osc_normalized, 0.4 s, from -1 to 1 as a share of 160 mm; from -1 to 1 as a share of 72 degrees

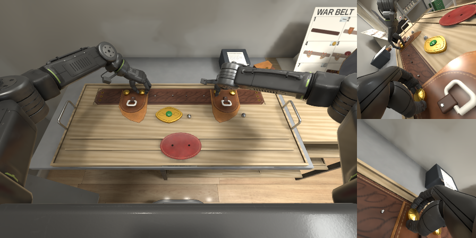R 590 -169 31, 0 1 -100, 97 -24 -1, 20, tips 13 22 104, 21 55 105, 6 56 105, -8 36 47, -18 35 43. L 590 161 31, -1 -1 -100, -3 100 -1, 20, tips 13 -23 104, 20 -56 105, 5 -55 105, -8 -36 47, -18 -35 43. Base. Head 0 58. Camera 125 1 552, 53 0 -85, 0 -100 0

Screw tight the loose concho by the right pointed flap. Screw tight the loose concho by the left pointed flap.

[0.002, -0.003, 0.016, -0.001, 0.012, -0.011, 0.44, 0.007, -0.066, 0.014, 0.006, 0.040, 0.008, 0.000, 0.044, 0.015, 0.000, 0.000, 0.000, 0.000, 0.000, 0.000, 0.003, -0.002, 0.014, 0.002, -0.023, -0.007, 0.45, -0.005, 0.091, 0.022, 0.004, -0.051, 0.012, 0.000, -0.041, 0.013, 0.000, 0.000, 0.000, 0.000, 0.000, 0.000, 0.000, 0.000, 0.000, 0.000, 0.000]
